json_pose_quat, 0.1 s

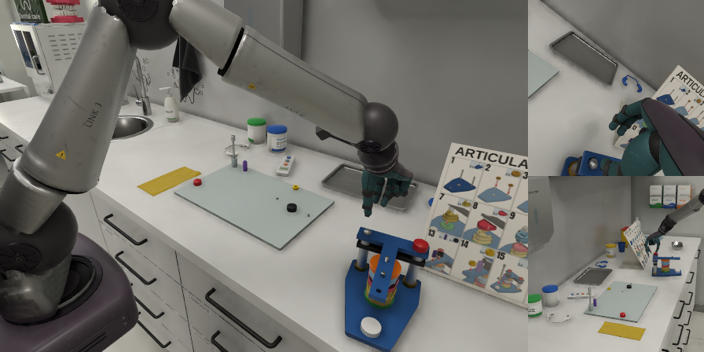R 574 -310 176, 1 0 -100, 100 -6 1, 41, tips 15 19 124, 24 75 126, 6 75 126, -10 40 64, -22 40 57. Base. Camera -4 -484 549, 68 56 -48, 63 -77 -1
{"arm": {"position": [0.574, -0.310, 0.176], "rotation": [0.003, 0.728, 0.685, 0.005], "gripper": 0.041, "thumb": [0.015, 0.019, 0.124], "index": [0.024, 0.075, 0.126], "middle": [0.006, 0.075, 0.126], "ring": [-0.010, 0.040, 0.064], "little": [-0.022, 0.040, 0.057]}, "base": [0.000, 0.000, 0.000]}

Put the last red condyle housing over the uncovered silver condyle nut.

{"arm": {"position": [0.574, -0.218, 0.176], "rotation": [0.001, 0.728, 0.686, 0.005], "thumb": [0.015, 0.019, 0.125], "ring": [-0.010, 0.040, 0.065], "little": [-0.022, 0.040, 0.058]}}
